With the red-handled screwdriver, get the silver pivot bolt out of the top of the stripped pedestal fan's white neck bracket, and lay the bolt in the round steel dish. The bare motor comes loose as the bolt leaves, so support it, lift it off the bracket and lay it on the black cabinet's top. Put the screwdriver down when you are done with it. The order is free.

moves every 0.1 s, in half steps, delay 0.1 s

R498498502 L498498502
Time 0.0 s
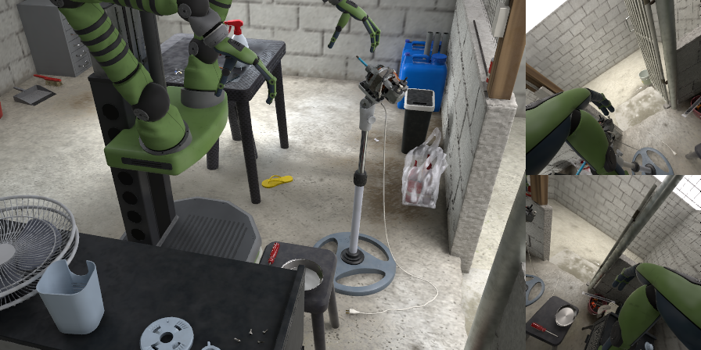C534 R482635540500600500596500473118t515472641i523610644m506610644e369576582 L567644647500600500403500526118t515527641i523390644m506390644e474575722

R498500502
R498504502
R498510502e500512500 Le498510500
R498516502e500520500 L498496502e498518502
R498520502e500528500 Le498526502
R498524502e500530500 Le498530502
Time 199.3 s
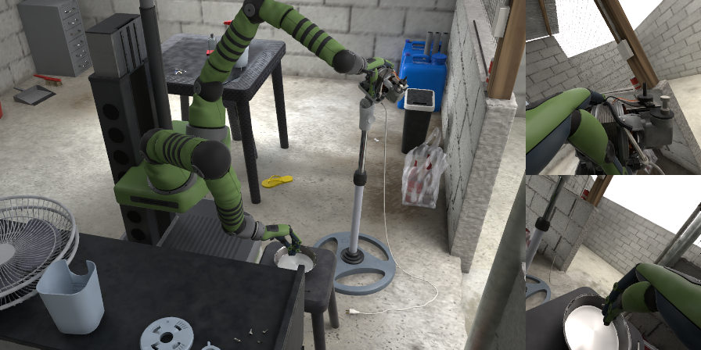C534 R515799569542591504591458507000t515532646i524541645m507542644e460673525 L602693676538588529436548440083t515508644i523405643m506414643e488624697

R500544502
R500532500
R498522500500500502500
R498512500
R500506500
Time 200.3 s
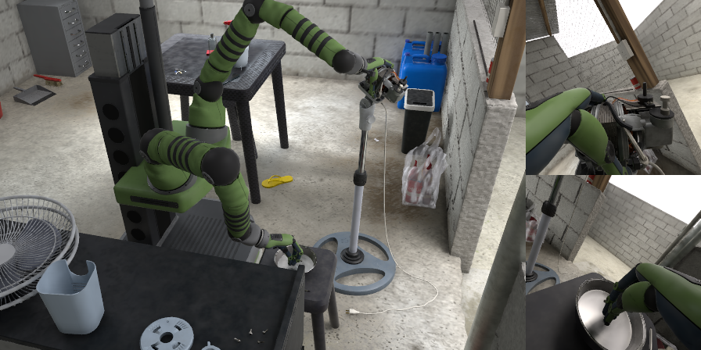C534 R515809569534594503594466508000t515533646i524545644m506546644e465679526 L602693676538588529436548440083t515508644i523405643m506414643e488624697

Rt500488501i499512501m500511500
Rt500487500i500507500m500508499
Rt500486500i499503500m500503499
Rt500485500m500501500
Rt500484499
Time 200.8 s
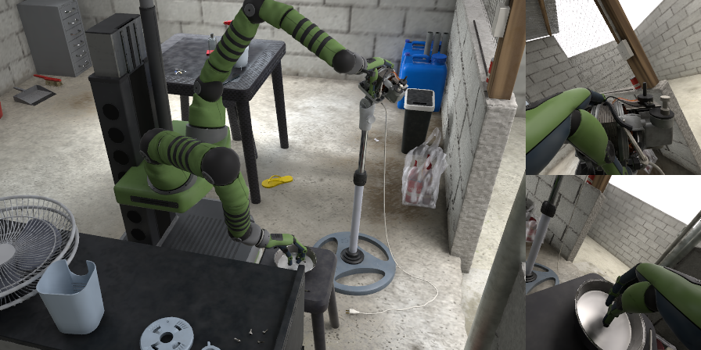C534 R515809569534594503594466508016t515530647i523560644m506560643e465679526 L602693677538588529436548439083t515508644i523405643m506414643e488624697

Rt500483499
Rt500482499i500499500
Rt500482499
hold
Rt500483498
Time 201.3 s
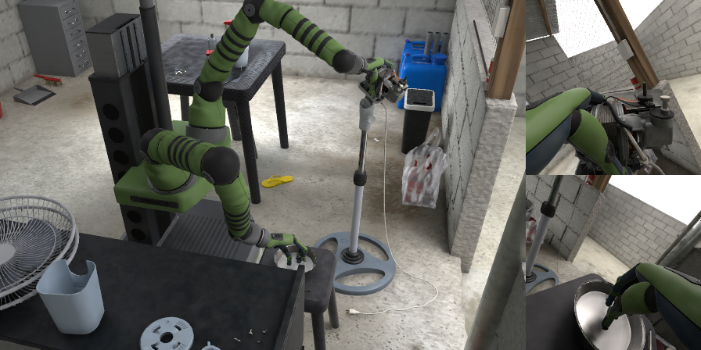C534 R516809569534594503594466508020t515525647i523560644m506560644e465679526 L602693677538588529436548439083t515508644i523405643m506414643e488624697

hold
Rt500484498m500499500
hold
R492510501
R492506499t499485498
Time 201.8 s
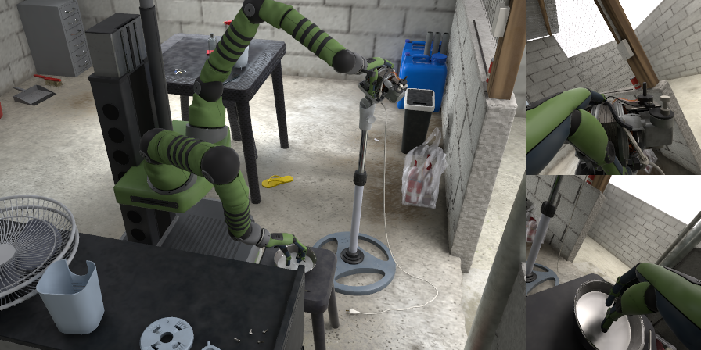C534 R515808569534594503594466508023t515522647i523559644m506559644e464678526 L602693677538588529436548439083t515508644i523405643m506414643e488624697

R490502498
R490496498t499487498
R490492498t499490498
R492490499t500494498
R494490499t500497499
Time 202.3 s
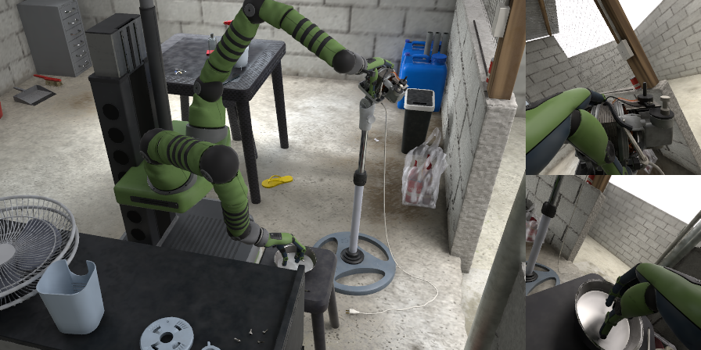C534 R514808569534594503594466508032t515513646i523559644m506559644e463677526 L602693676538588529436548440083t515508644i523405643m506414643e488624697

R498492502t500504500
Rt500507500
R500496502t500508500
hold
hold
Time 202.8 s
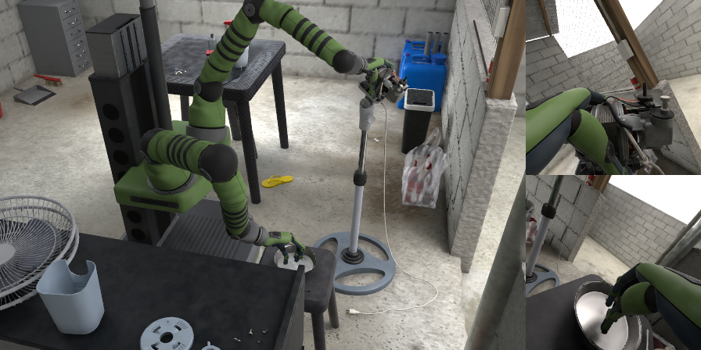C534 R514807569534594503594466508022t515522647i523559644m506559644e463676526 L602693676538588529436548440083t515508644i523405643m506414643e488624697

hold
Rt505502500i500505501m500501501
Rt535519497i502527503m500515505
Rt558545481i505563496m500549509
Rt555567460i506580480m499587493
Rt520574447i501570467m498587475
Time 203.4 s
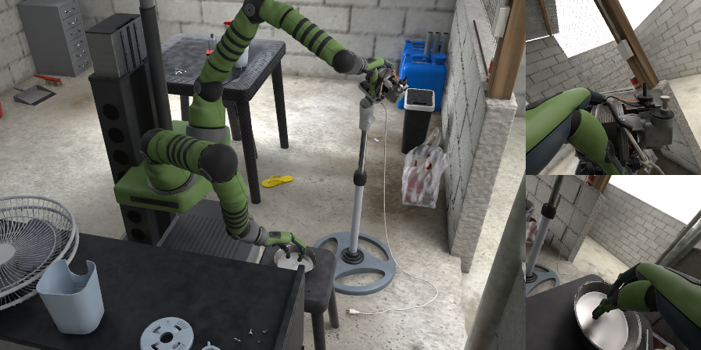C534 R514807569534594503594466508032t565553637i527606645m506594653e463676526 L602693676538588529436548440083t515508644i523405643m506414643e488624697

Rt493555457i499539473m498554474
Rt483530477
Rt491508495i498499502m500502498
Rt497492507i491471523m499476514
Rt494475515i486430535m499409516
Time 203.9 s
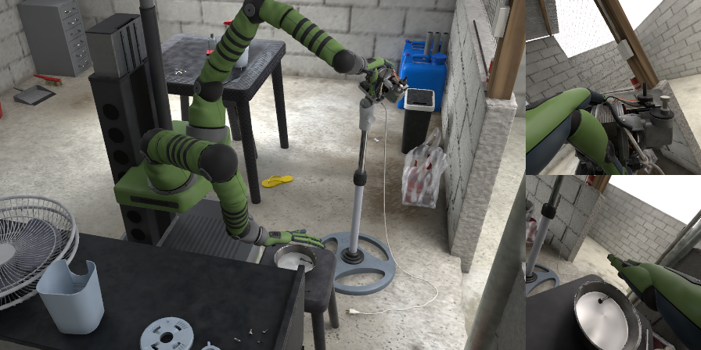C534 R514807569534594503594466508027t568619587i526657618m504663628e463676526 L602693676538588529436548440083t515508644i523405643m506414643e488624697

Rt479459514i491401524m501377472
Rt462448502i497424509m503406442
Rt464444490i501455497m503461441
Rt476451481i501481496
Rt487457473i500490497
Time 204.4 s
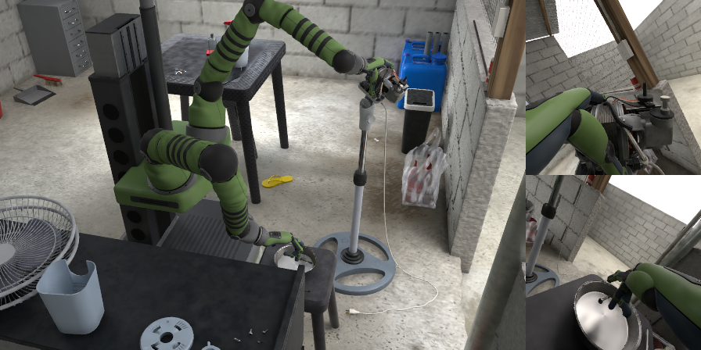C534 R514807569534594503594466508000t535590623i513555649m506534586e463676526 L602693676538588529436548440083t515508644i523405643m506414643e488624697

Ri500491496m500499497
R498492500t491457465i499496497
R498482500t496472482i499497497
R498462500t497491496
R500438502t498497498
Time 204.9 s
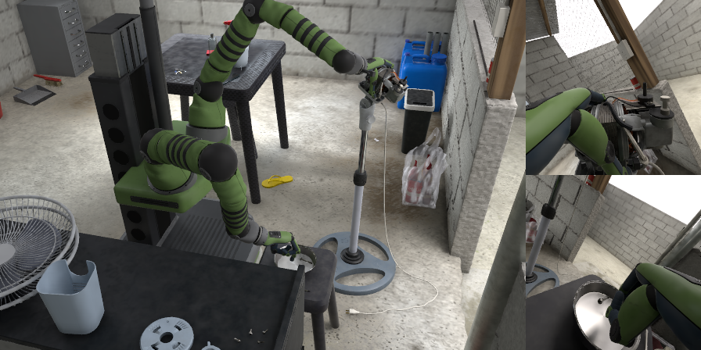C534 R514805569534594503594466508000t526549593i515543643m507533581e462674526 L602693676538588529436548440083t515508644i523405643m506414643e488624697

R500410500t498498499i498501500
R500388502t498499499
R502374500
R505366495
R512360486
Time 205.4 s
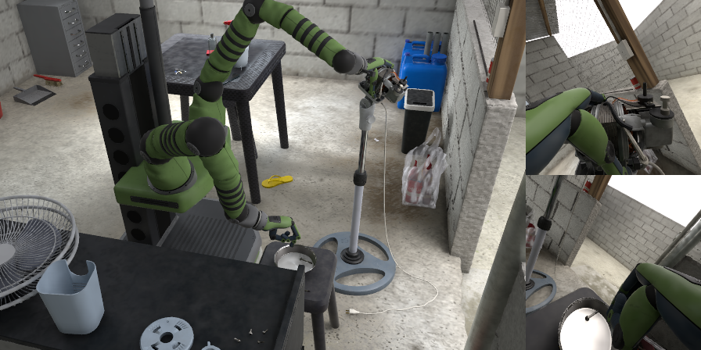C534 R514784568534594503594466508000t523547592i515543643m507533581e451650533 L602693676538588529436548440083t515508644i523405643m506414643e488624697

R520350479
R527344472
R529340468
R532340465 Lt503468502i500514502
R532340465
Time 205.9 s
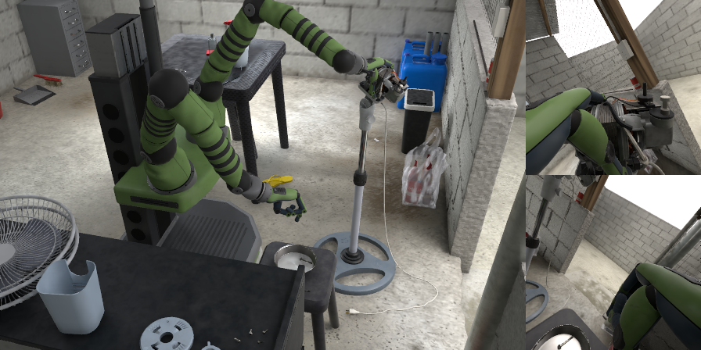C534 R519751563534594503594466508000t522547592i515543643m507533581e425625549 L602693676538588529436548440083t515508644i523405643m506414643e488624697

R528352466
R521372471
R514392474500502500500
R510404473
R503408470500504500500
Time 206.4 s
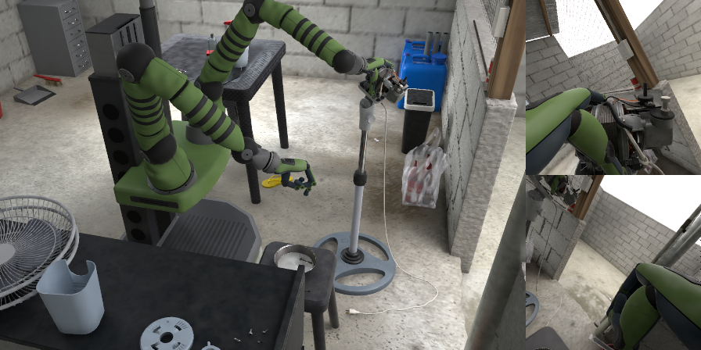C534 R525722556534594502594466508000t522547592i515543643m507533581e409616560 L603693676538588529436548439083t514508644i524405644m506414643e488624696

R497412467500506500500
R490410462502508500500 Lt505468502
R479404452502512500500
R463402439500518500500
R446406431500522500500
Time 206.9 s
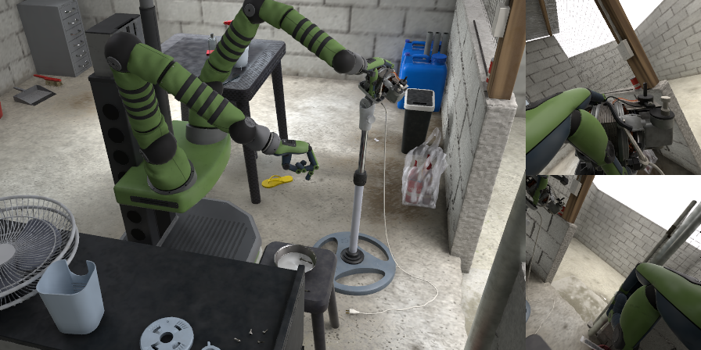C534 R524704549534594501594466503000t522547592i515543643m507533581e402613568 L603693676538588529436548439083t514508644i524405644m506414643e488624696

R433414424500526500500t499500500
R418426416500528500500
R405434410500532500500
R392446403500536500500
R385450400500538500500
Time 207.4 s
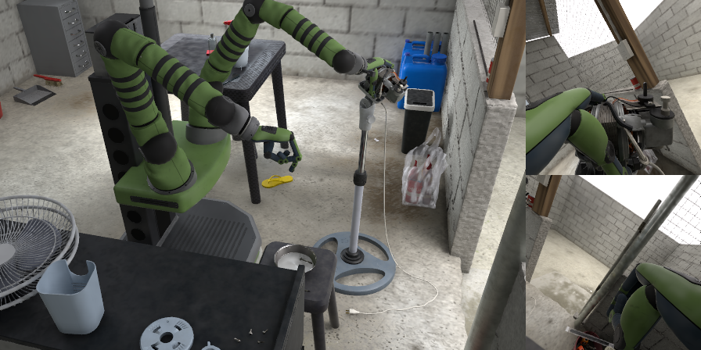C534 R507685529534594494592465482000t522548592i515543643m507533581e390610587 L602693676538588529436548439083t515508644i524405644m506414643e488624696

R381454398500540500500
R379454397500540502500
R379456397500540502500
R379456397500540502500
R379456397500540500500
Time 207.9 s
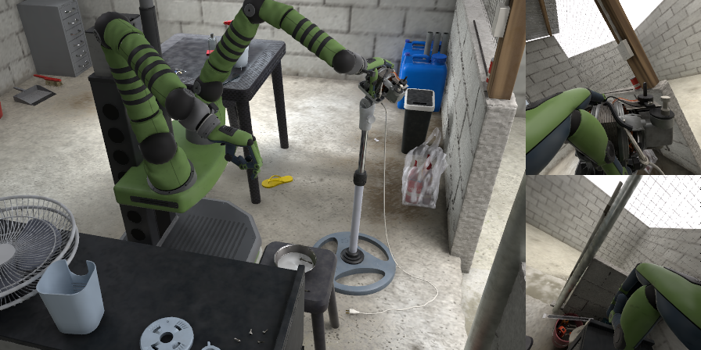C534 R481675506530594484583466456000t522548592i515543643m507533581e390609600 L602693676538588529436548439083t515508644i524405644m506414643e488624696

R381454398500540500500
R379454397500540500500 L496488497
R381454398500540502500 L496484497
R379456397500540502500 L496480497
R381456396498540502500 L496474497
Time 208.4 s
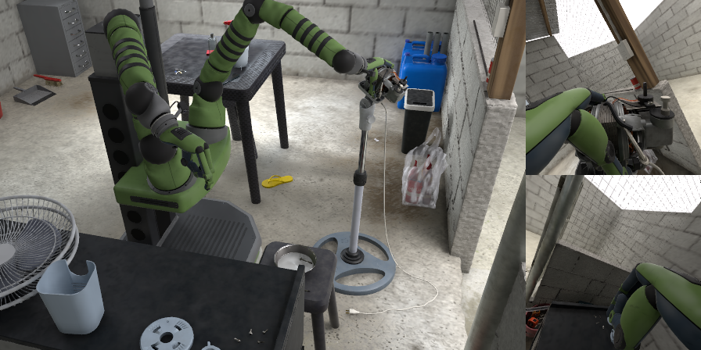C534 R455665482524594476566466433000t522548592i515543643m507533581e396608600 L602692676538588529436548439083t515508644i524405644m506414643e488624697

R379456395498540500500 L496468497
R379454395498540500500 L496460497
R379456397500540500500 L496452499
R381454398500540502500 L494438497
R381456398498540502500 L494432499
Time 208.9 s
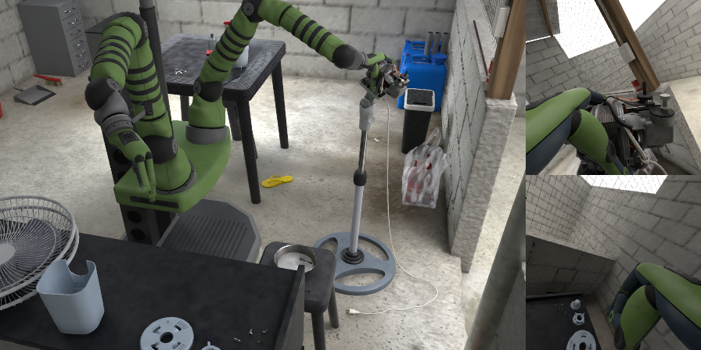C534 R428656459516594470543466416000t522548592i515543643m507533581e402608588 L603686676539588529437548439083t517508644i523405644m506414643e487623698

R385456400498538502500 L494430499
R395460408498534500500 L496438501
R411466425498530500500e501518431 L498448502t501467501i499515501
R436474447498522500500e502514450 L498462502
R458484469498514502500 L498472502
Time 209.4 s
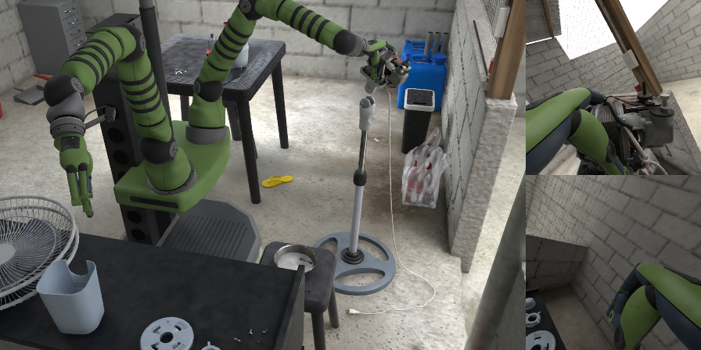C534 R405647438508594467520466408000t522548592i515543643m507533581e402612572 L602675676538588529437548439083t517508644i523405643m506414643e485622699

R480490487
hold
Lt500468502
hold
hold
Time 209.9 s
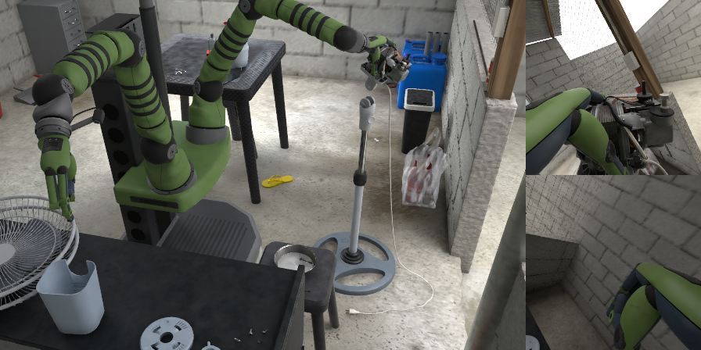C534 R402646435506594466516466407000t522548592i515543643m507533581e402612571 L602673676538588529437547439083t516508644i523405643m506414643e485622699

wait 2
L497492504
L497492504500500502500
hold
Lt500468501
L496490501
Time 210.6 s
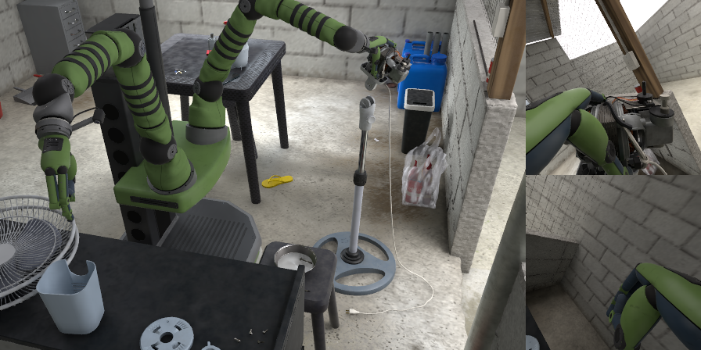C534 R402646435505594466517466408000t522548592i515543643m507533581e402612571 L602673676538588529436547439083t516508644i523406643m506414643e485622699

R497498504
hold
L488490500500502500500
L476492496500506500500
L452494486502512500500
L429496478502518502500
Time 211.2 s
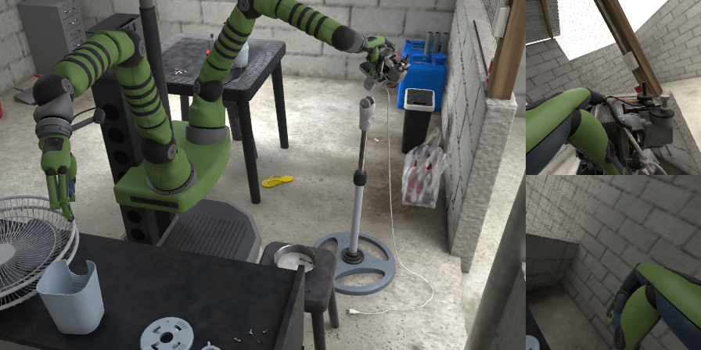C534 R402646435505594466517466407000t522548592i515543643m507533581e402612571 L599673675539588528435548441082t515507643i523405643m506414643e483620701

L402498470504524503500
L384498467504528503500
L372500463504530503500
L371500461504530503500
L371502461506530503500
